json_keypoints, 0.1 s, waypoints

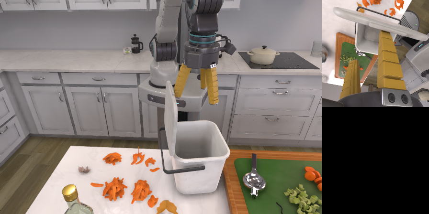R 412 251 319, 0 0 -100, -53 -85 0, 88. Camera 945 373 599, -79 -35 -51, -40 92 -2
{"arm": {"points": [412.2, 250.7, 439.2, 440.9, 296.3, 319.2, 383.6, 204.8, 319.3]}}

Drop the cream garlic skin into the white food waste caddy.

{"arm": {"points": [420.4, 234.5, 440.0, 449.4, 279.8, 320.1, 392.4, 188.5, 320.0]}}
